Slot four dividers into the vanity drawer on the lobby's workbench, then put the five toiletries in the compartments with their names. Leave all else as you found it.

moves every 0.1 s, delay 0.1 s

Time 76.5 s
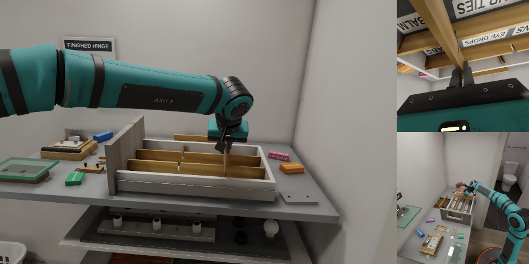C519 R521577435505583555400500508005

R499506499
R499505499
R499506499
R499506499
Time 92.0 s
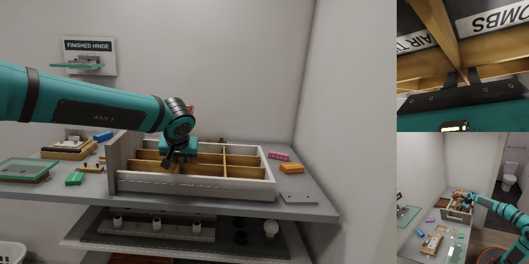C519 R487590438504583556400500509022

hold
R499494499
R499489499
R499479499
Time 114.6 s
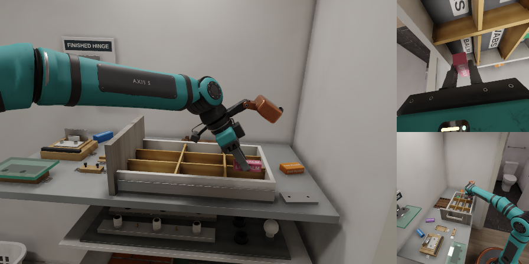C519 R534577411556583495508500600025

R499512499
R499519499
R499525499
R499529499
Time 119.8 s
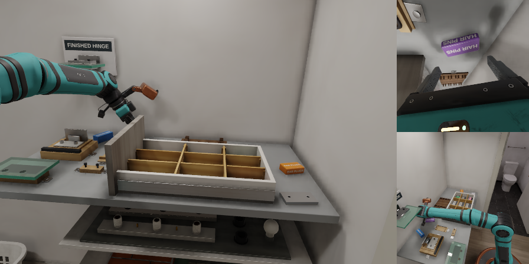C519 R437585502552584515472500596109

R497499499
hold
hold
R500499499
hold
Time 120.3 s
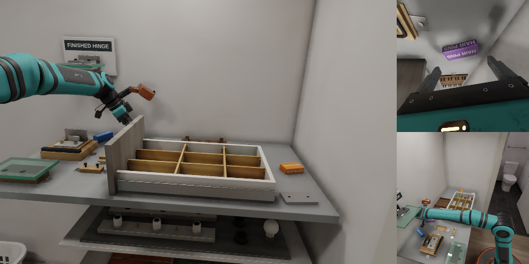C519 R436585502552584515472500596109

R501499499
R501499499
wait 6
R500502499
R500505499
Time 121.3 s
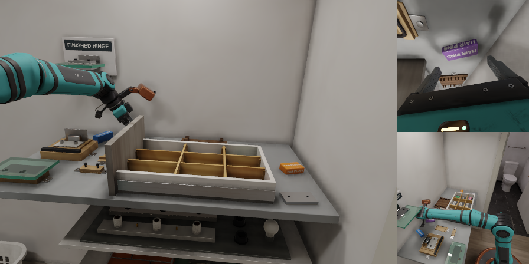C519 R436585502552584515472500596109

R501511499
R501516499
R500520499
R500521499
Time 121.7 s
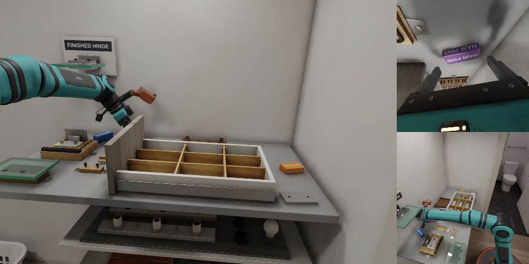C519 R437590502552584515472500596109

R500517499
R500512499
R500506499
hold
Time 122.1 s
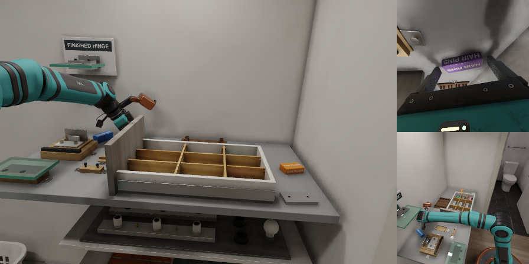C519 R437595502552584515472500596109

hold
hold
R500499499500500500474
hold
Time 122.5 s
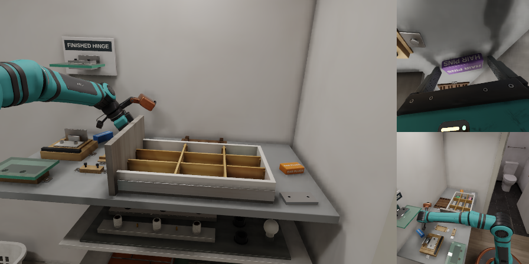C519 R437596502552584515472500596105

hold
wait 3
R500495499
R501491499500499500500
R506481498500497500500
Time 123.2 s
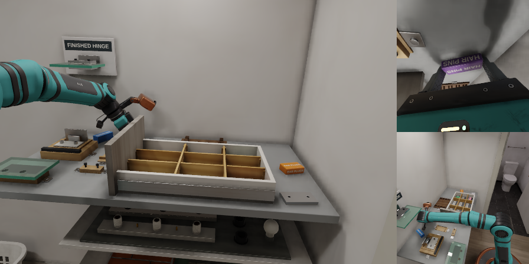C519 R437595502552584515472500596085

R512471496500495500500
R523458494500491500500
R532448492500487500500
R539441491500482500500
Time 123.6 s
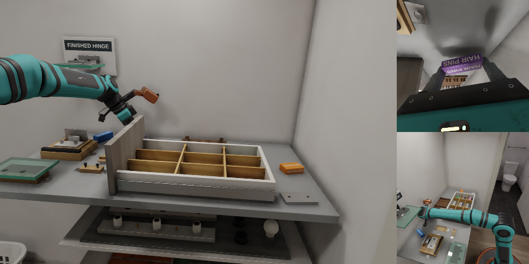C519 R441586501551584518465500594085

R542437491500478500500
R542437489501474500500
R540437486501471500500
R536442479501468500500
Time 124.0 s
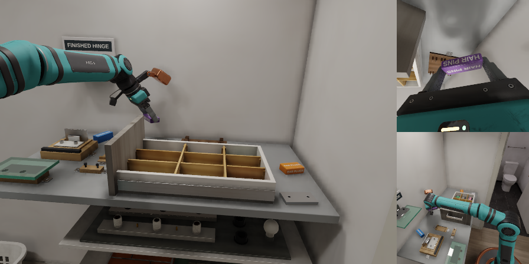C519 R456564497542585532439500580085

R531450470501466499500
R523463458501464499500
R516477447501463499500
R510493438501464500500
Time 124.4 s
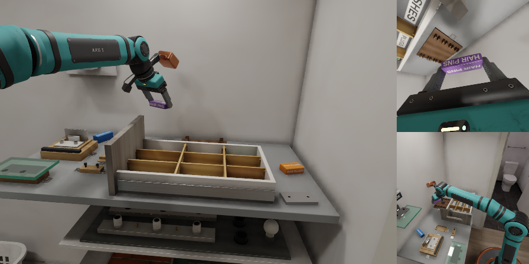C519 R465551486527584546413500550085

R506506432501467500500
R502519429500472500500
R500528429500477500500
R499537432500484500500
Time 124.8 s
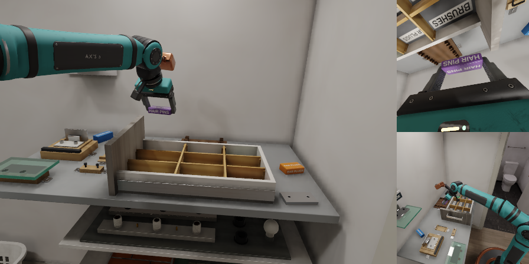C519 R467554466511584553402500521085

R499543437500489500500
R499546445
R500544454
R500536467
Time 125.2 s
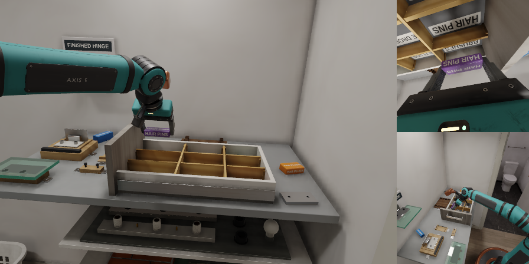C519 R467568446505584554400500509085

R499526478
R499515488
R499506494
hold
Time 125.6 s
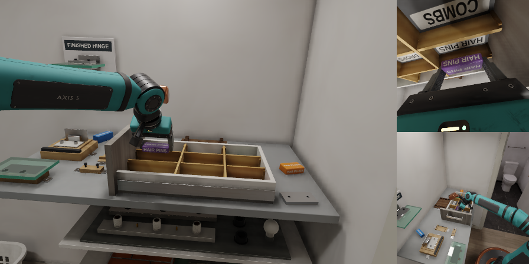C519 R467577439504584554400500508085

hold
hold
hold
hold
R499498499
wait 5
R499501499
R499503499
R499508499
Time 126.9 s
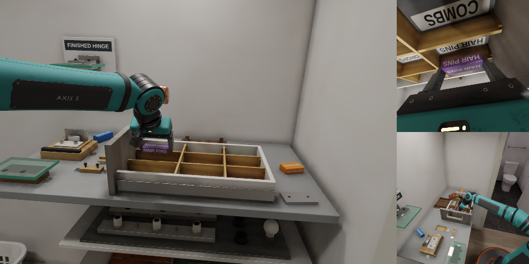C519 R467577439504584554400500509085

R499514499
R499520499
R499524499
R499525499
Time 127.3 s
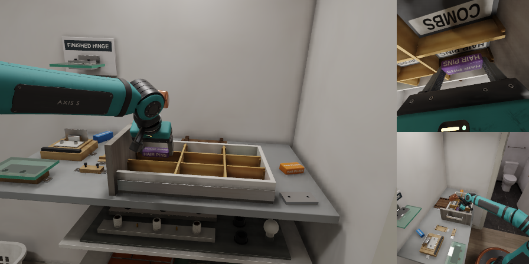C519 R467581439504584554400500508085

R499524499
R499520499
R499515499
R499510499
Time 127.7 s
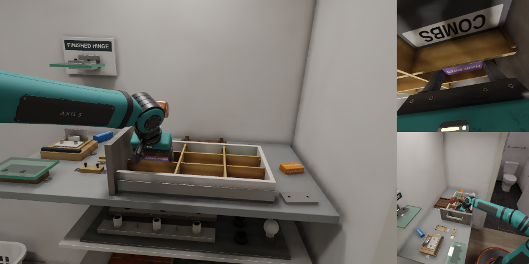C519 R467590439504584554400500508085

R499505499
hold
R499500499
hold
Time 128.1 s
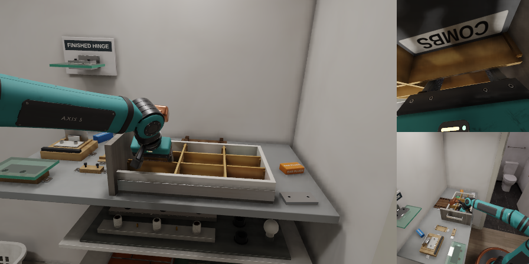C519 R467593439504584554400500509085

hold
R500499499500499500507
hold
hold
hold
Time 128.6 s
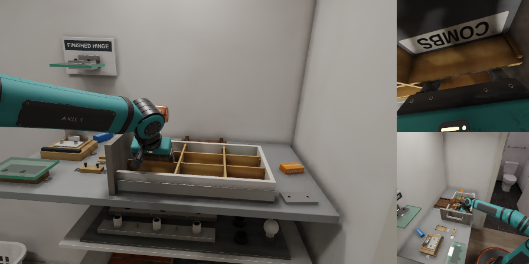C519 R467593439504584554400500508092

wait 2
R499495499
R499489499
R499480499
R499470500
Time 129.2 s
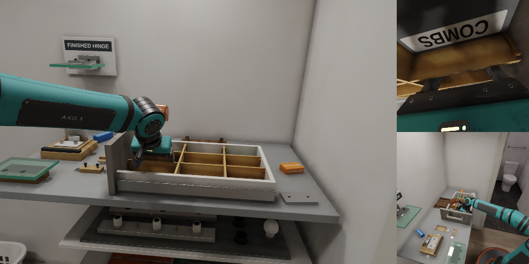C519 R467591439504584554400500508092

R500461501
R501454504
R504449512
R506446521
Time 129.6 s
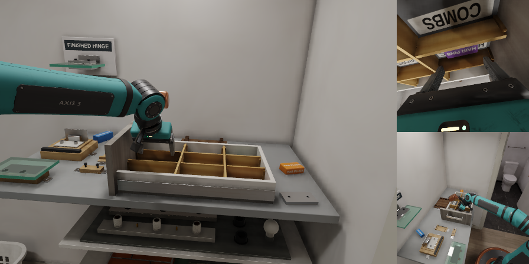C519 R467579440504584554400500508092

R506446534
R503448544500500500512
R496454554
R489461560
